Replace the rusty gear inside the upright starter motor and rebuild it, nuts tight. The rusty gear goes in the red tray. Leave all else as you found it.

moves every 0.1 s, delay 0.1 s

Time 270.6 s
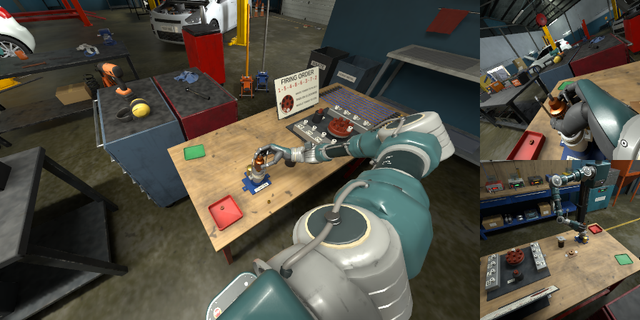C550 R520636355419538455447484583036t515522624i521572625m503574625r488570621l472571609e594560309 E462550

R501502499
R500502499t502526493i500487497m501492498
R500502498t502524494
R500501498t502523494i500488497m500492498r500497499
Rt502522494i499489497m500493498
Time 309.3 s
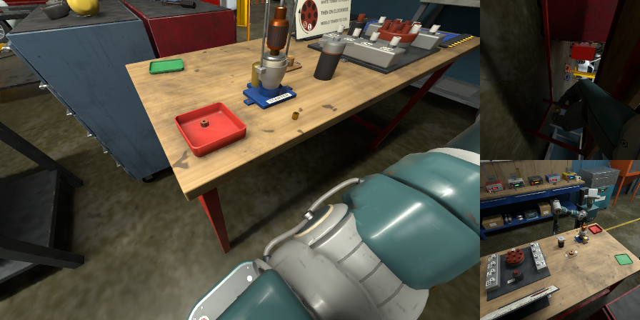C550 R615626316557564552433500574005t516532624i516560626m507545563r490543556l478541551e596513291 E462550

R500478500e501479500
R499478499e501480501
R499481500e502483502
R499483500e503485503
R499487500e503489502
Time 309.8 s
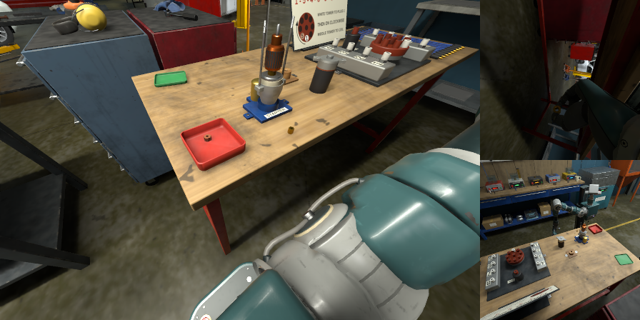C550 R615627316557563552433500574005t516532624i516560626m507545563r490543556l478541551e596514291 E462550

R499490500e501492501
R499494500e500496500
hold
hold
hold
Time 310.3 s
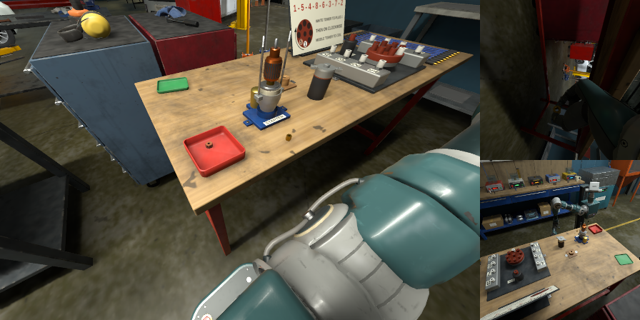C550 R615628316557564552433500574005t516532624i516560626m507545563r490543556l478541551e597515291 E462550

R500498499
R499496499
R499493500e500495501
R499490500e501492501
R500487500e502489501
R500484500e501486501
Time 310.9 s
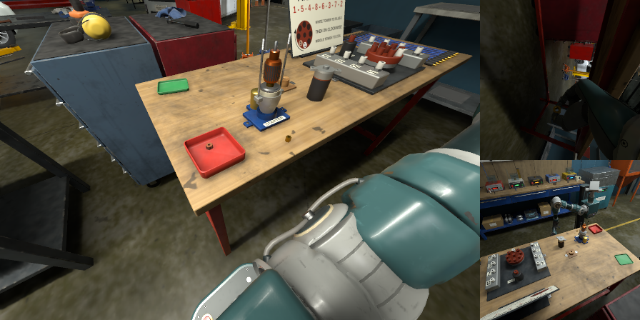C550 R615628316557563552433500574005t516532624i516560626m507545563r490543556l478541551e597515291 E462550

R499480500e500482501
R499477500e500479500
R499474499e499476499
R499472499e498474498
R499475499e499477499
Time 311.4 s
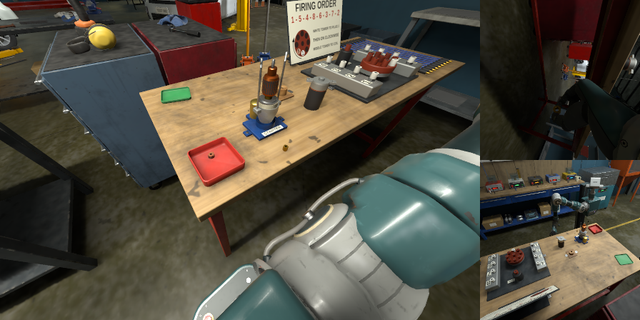C550 R615627316557563552433500574005t516532624i516560626m507545563r490543556l478541551e596514291 E462550

R499477500e500478500
R499478500e501480501
R499478500e501479501
R499478500e501480501
R499477500e500479501
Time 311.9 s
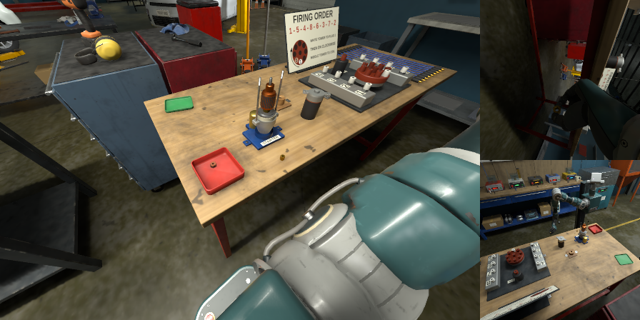C550 R615626316557564552433500574005t516532624i516560626m507545563r490543556l478541551e596513291 E462550

R499477500e500479501
R499477499e500479500
R499478499e501480500
R499478500e501480501
R499477500e501479501
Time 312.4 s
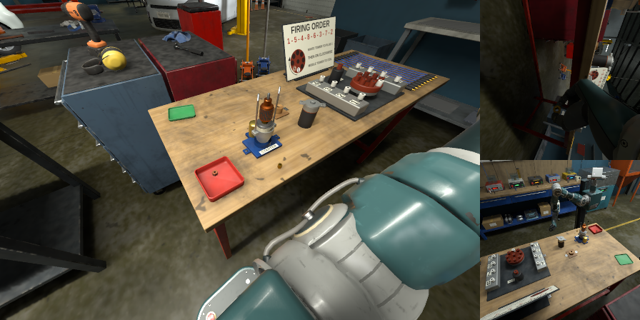C550 R615626316557564552433500574005t516532624i516560626m507545563r490543556l478541551e596513291 E462550

R500477500e501479501
R500476499e500478500
R499478500e501480501
R499477500e501479500
R499477500e501479501
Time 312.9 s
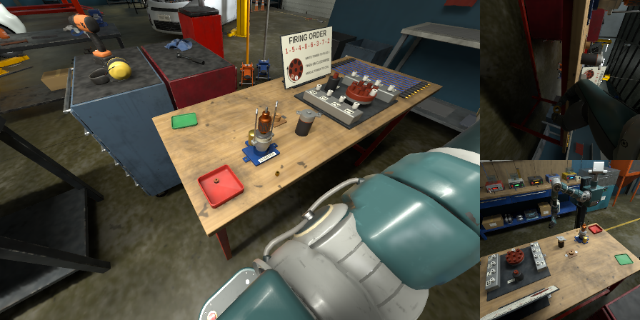C550 R615626316557564552433500574005t516532624i516560626m507545563r490543556l478541551e596513291 E462550

R499476499e500478500
R499477500e500478500
R499477500e500479500
R499478500e501480501
R499478499e501480501
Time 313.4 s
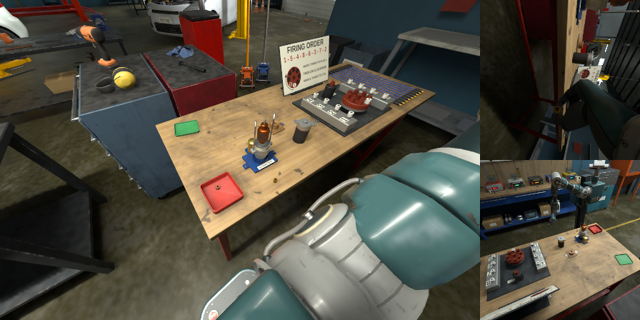C550 R615626316557564552433500574005t516532624i516560626m507545563r490543556l478541551e596513290 E462550

R499477499e501479501
R499476500e500478501
R499477500e501479501
R499477500e501479501
R499476499e500477500
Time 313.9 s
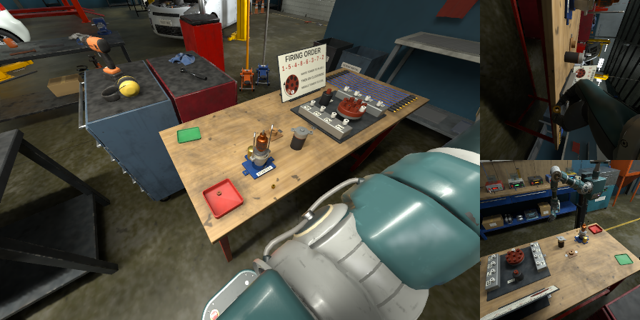C550 R615626316557564552433500574005t516532624i516560626m507545563r490543556l478541551e596513291 E462550

R499477500e500479500
R498478500e500480500
R499479500t500511497i502488496e501481501
R499478499e501480501
R499477499e501479501
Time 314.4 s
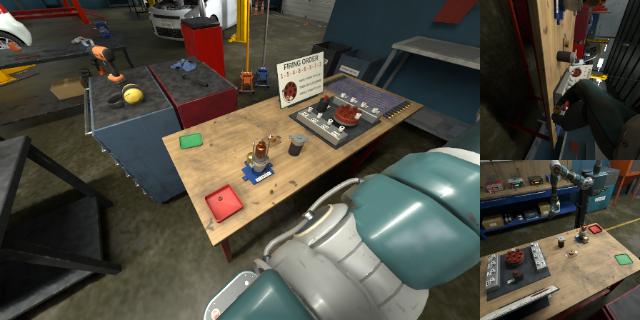C550 R615626316557564552433500574005t516532624i516559626m507545563r490543556l478541551e596513291 E462550

R498477500e501478501
R498476500e501478501
R499476500e501478501
R499477499e501479501
R499480499e502482501
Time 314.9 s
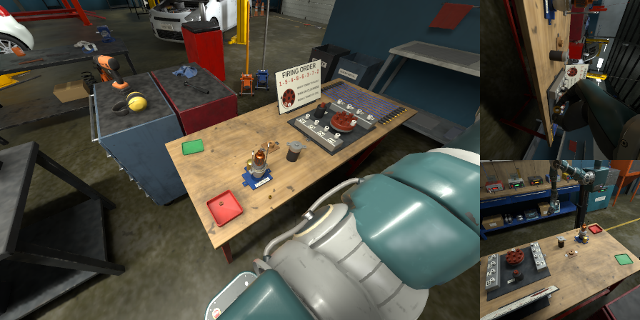C550 R615627316557563552433500574005t515532624i516559626m507545563r490543556l478541551e596514291 E462550

R499483500e503485502
R499486500e502488502
R499490500e501492501
R499494500e500496500
hold
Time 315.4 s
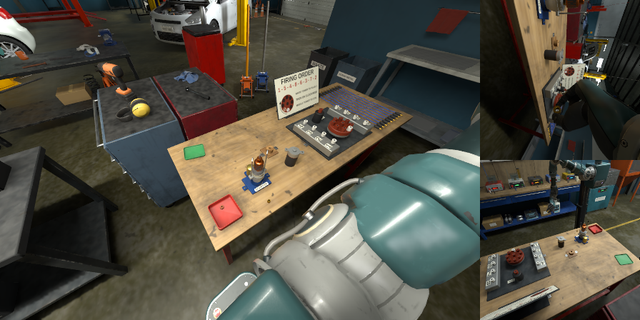C550 R615628316557564552433500574005t515532624i516559626m507545563r490543556l478541551e597515291 E462550

Rt502511497
hold
hold
R489490503500499499500
R477482508500498499500
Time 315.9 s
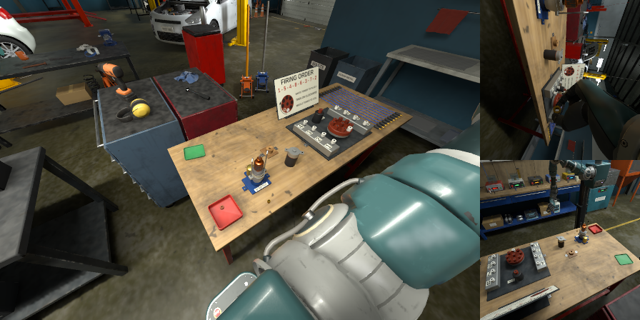C550 R615628316557564552433500574005t515532624i516559626m507545563r490543556l478541551e596515291 E462550

R463478514499497500500
R453481518499496501500
R448484521498495502500
R446486522497494503500
R446488522496494504500
